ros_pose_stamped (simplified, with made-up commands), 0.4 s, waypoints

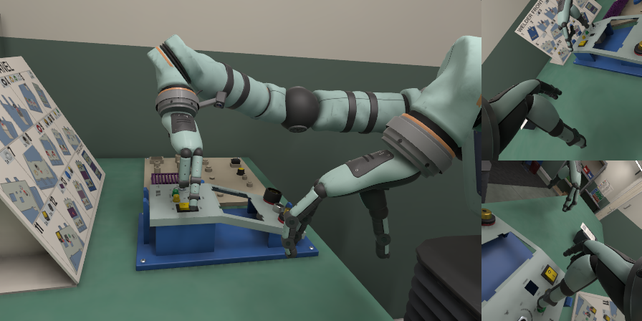R 660 -52 91, 0 0 -100, -13 99 0, 61, tips 13 -10 103, 13 89 104, 5 37 62. L 503 133 104, 0 0 -100, -99 15 0, 81, tips 13 10 103, 17 -88 105, 3 -88 105. Base. Camera 661 447 294, -15 -94 -29, -99 13 7
right_pose: {position: {x: 0.6598, y: -0.0515, z: 0.0909}, orientation: {x: -0.064, y: 0.998, z: 0.000, w: 0.002}}
right_gripper: {position: 0.0605}
right_thumb: {thumb_x: 0.0127, thumb_y: -0.0101, thumb_z: 0.1032}
right_index: {index_x: 0.0130, index_y: 0.0892, index_z: 0.1035}
right_middle: {middle_x: 0.0052, middle_y: 0.0368, middle_z: 0.0624}
left_pose: {position: {x: 0.5034, y: 0.1330, z: 0.1036}, orientation: {x: 0.652, y: -0.758, z: 0.003, w: 0.000}}
left_gripper: {position: 0.0806}
left_thumb: {thumb_x: 0.0128, thumb_y: 0.0096, thumb_z: 0.1032}
left_index: {index_x: 0.0172, index_y: -0.0881, index_z: 0.1046}
left_middle: {middle_x: 0.0032, middle_y: -0.0882, middle_z: 0.1050}
base: {forward: 0.0000, left: 0.0000, turn_left: 0.000}

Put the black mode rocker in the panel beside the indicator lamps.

right_pose: {position: {x: 0.6465, y: -0.0959, z: 0.0976}, orientation: {x: 0.026, y: 1.000, z: 0.001, w: 0.003}}
right_gripper: {position: 0.0354}
right_thumb: {thumb_x: 0.0126, thumb_y: 0.0058, thumb_z: 0.1042}
right_index: {index_x: 0.0130, index_y: 0.0702, index_z: 0.1050}
right_middle: {middle_x: 0.0052, middle_y: 0.0370, middle_z: 0.0624}
left_pose: {position: {x: 0.5034, y: 0.1331, z: 0.1034}, orientation: {x: 0.652, y: -0.758, z: 0.003, w: 0.000}}
left_thumb: {thumb_x: 0.0126, thumb_y: 0.0104, thumb_z: 0.1031}
left_index: {index_x: 0.0173, index_y: -0.0881, index_z: 0.1046}
left_middle: {middle_x: 0.0033, middle_y: -0.0883, middle_z: 0.1049}
